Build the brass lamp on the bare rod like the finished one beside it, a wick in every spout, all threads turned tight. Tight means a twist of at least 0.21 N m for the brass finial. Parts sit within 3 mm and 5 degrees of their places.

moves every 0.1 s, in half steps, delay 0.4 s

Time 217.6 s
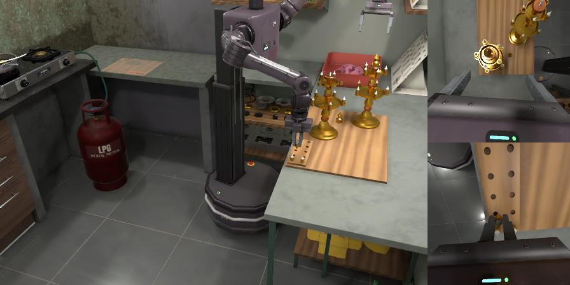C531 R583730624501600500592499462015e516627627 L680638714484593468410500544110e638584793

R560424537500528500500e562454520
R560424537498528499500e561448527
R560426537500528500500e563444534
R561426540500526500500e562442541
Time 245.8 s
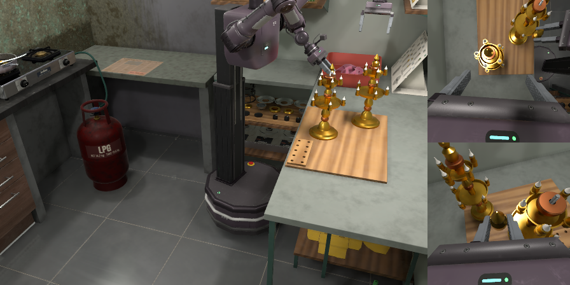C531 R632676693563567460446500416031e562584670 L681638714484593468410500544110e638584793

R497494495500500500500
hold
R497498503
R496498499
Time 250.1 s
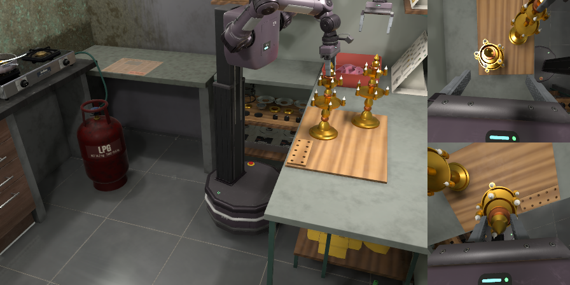C531 R624670672507600495441500419044e546584655 L681638714484593468410500544110e638584793

hold
hold
hold
R498500499
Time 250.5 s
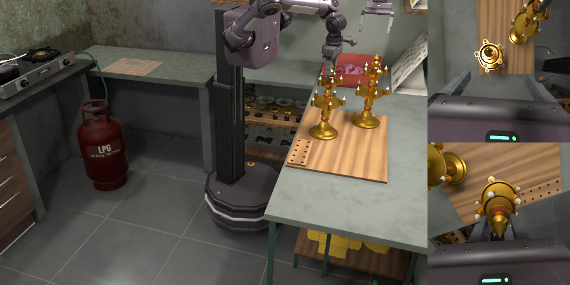C531 R623670672500600500441500419044e549585656 L681638714484593468410500544110e638584793

R498500499499500502500
hold
hold
R497500500500460500500
R497500500500418500500e498482519
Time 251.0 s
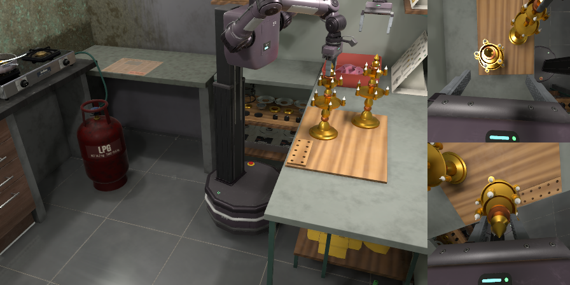C531 R623670672500600500441500419044e549586656 L681638714484593468410500544110e638584793

R497498500500404500500
R497496500500404500500
R497498500501404498500
R496500499501404498460
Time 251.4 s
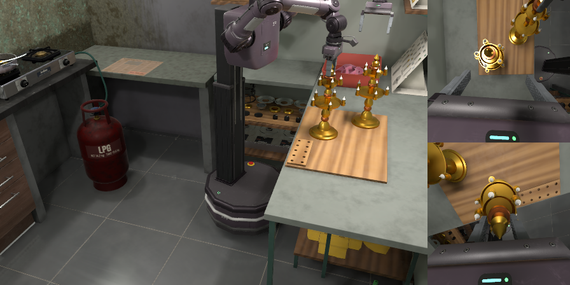C531 R624670672500600500451500413044e550585657 L681638714484593468410500544110e638584793

R496498499500404500460e503492513
R497498500500412500460
R497498500500446500500
R496500502500480500500
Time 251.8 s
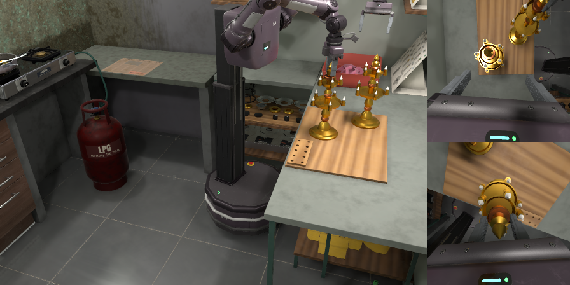C531 R624670672500600500521500402044e548580661 L681638714484593468410500544110e638584793

R497500500500496500468
hold
hold
hold
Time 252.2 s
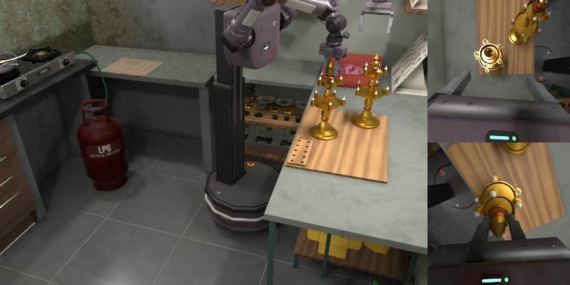C531 R623670672500600500573500431032e548578664 L681638714484593468410500544110e638584793

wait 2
R497500500500548500500
R497500500500594500500
R497500500500608500500
R497500500500608500500
R497500500500610500500
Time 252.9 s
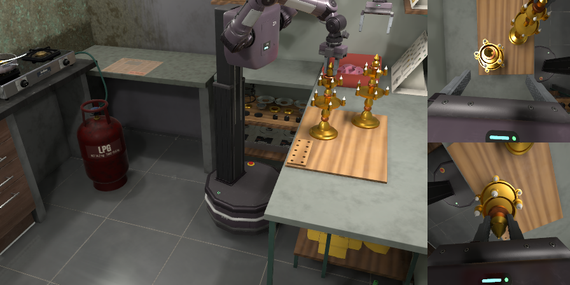C531 R623670672500600500571500429031e548578664 L681638714484593468410500544110e638584793

R497500500498610499500
R497498500498610499500e509516489
R497498500500610500500e506504499
R497498500500610500500e506504502
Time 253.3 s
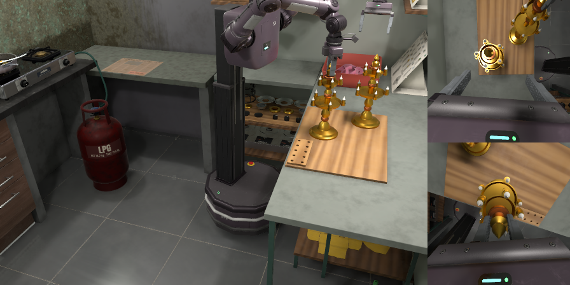C531 R623670672500600500497500400031e549583658 L681638714484593468410500544110e638584793

R497498503498610499500e506502502
R499498502500610500500e506498505
R499498502500610500500e506502502
R499498502498610499500e506504502
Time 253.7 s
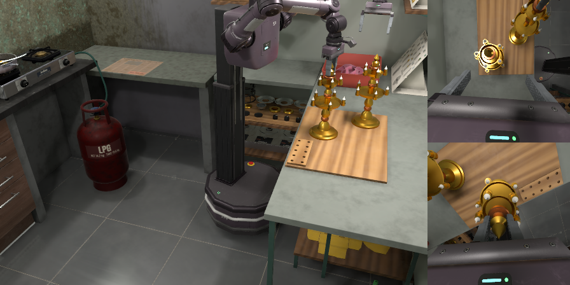C531 R623670672500600500424500435031e550586655 L681638714484593468410500544110e638584793

R499498502500608500500e506504502
R499498502500608500500e505498504
R499498502498610499500e507502501
R499498502498610499500e506502502
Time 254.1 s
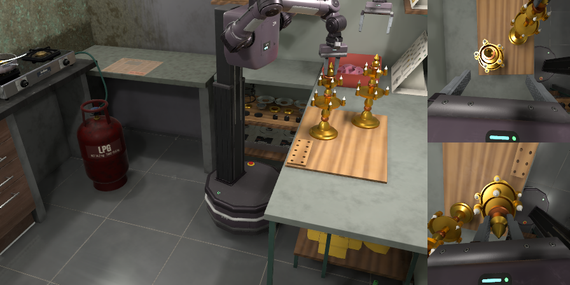C531 R623670672500600500401500513031e550586655 L681638714484593468410500544110e638584793

R499498502500610500500e505502504
R499498502500610500500e505500504
R499498502498610499500
R500498500498610499500e506504499
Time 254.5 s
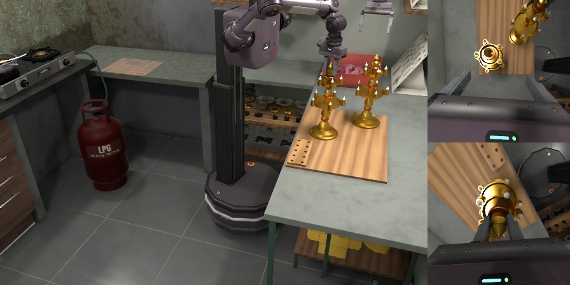C531 R623670672500600500443500582031e550587655 L681638714484593468410500544110e638584793

R500498500500602500513e505500504
R500498500498564499500
hold
hold
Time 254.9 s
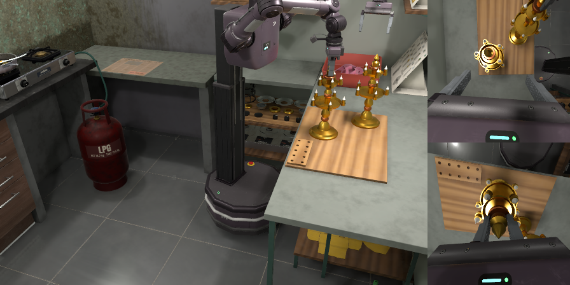C531 R623670672500600500522500598031e550587655 L681638714484593468410500544110e638584793

R500498500500500500500
hold
R494498501500492500500
R494498501500454500500
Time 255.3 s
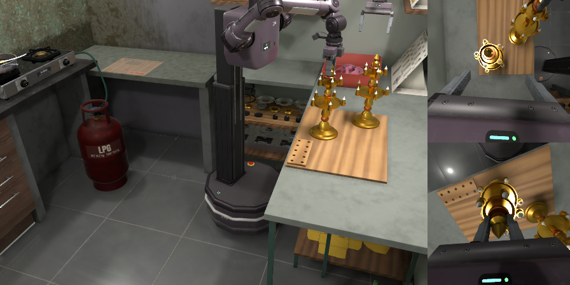C531 R623670672500600500557500582035e550587655 L681638714484593468410500544110e638584793

R497498500500414500500e500484516
R497500500500396500500
R497500500500392500500e498480522
R496500502500392500500
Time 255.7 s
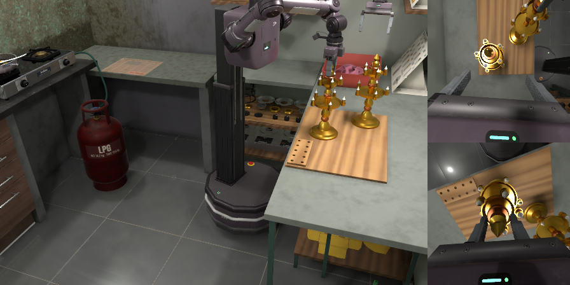C531 R624670672500600500552500586044e551587655 L681638714484593468410500544110e638584793

R497498500500392500500
R497498500500392500500e497480526
R497498500500392500500e499488517
R496498499500392500500
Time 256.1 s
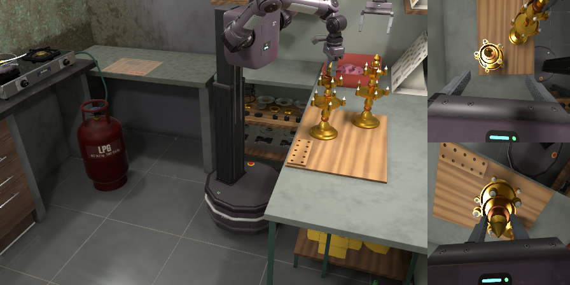C531 R624670672500600500476500597044e549583658 L681638714484593468410500544110e638584793

R496500499500392500500e503500503
R497500500500392500500e505506494
R497500500500392500500
R497498500500392500500e504502501
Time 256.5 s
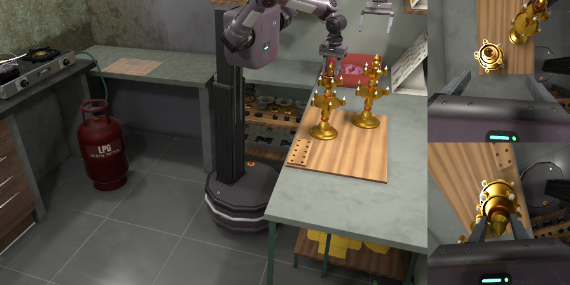C531 R624670672500600500413500549044e548579663 L681638714484593468410500544110e638584793

R497498500500392500500e507508495
R497498500500392500500
R497498500500392500500e505500504
R497498500500392500500e508508494
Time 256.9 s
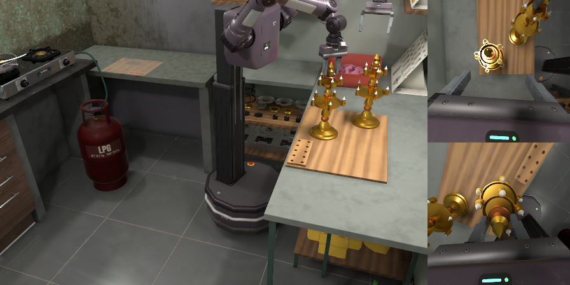C531 R623670672500600500405500470044e548579663 L681638714484593468410500544110e638584793

R497500500500392500500
R497500500500392500500e505502504
R497498500500392500500e507508495
R496498499500392500500
